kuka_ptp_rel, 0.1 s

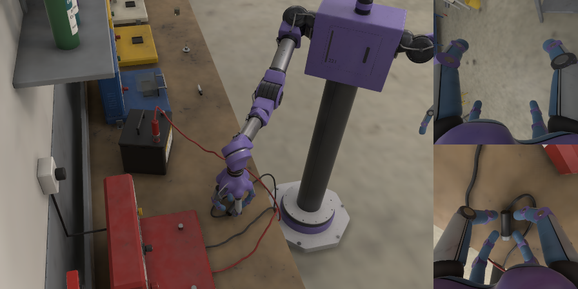R joints 61 0 40 140 120 -75, 791 -251 33, 5 2 -100, -83 -56 -5, 54, tips 0 -37 179, 37 0 179, 0 37 179, -37 0 179. L joints 25 115 135 -114 88 -69, 474 416 384, 55 20 -81, 10 -98 -18, 195, tips 0 110 179, 110 0 179, 0 -110 179, -110 0 179. Camera 1775 34 1355, -67 -24 -70, -37 93 3

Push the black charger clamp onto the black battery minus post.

R: PTP_REL {A1 -0.03, A2 -0.01, A3 -0.59, A4 0.51, A5 -0.94, A6 0.51}
R: GRIP(49.0)
R: SET_thumb({thumb_x 0.0, thumb_y 4.2, thumb_z 0.0})
R: SET_index({index_x -5.0, index_y 0.0, index_z 0.0})
R: SET_middle({middle_x -0.3, middle_y -5.7, middle_z -0.1})
R: SET_ring({ring_x 5.1, ring_y 0.0, ring_z 0.1})
L: PTP_REL {A1 0.03, A2 -0.07, A3 0.01, A4 -0.06, A5 0.09, A6 -0.03}
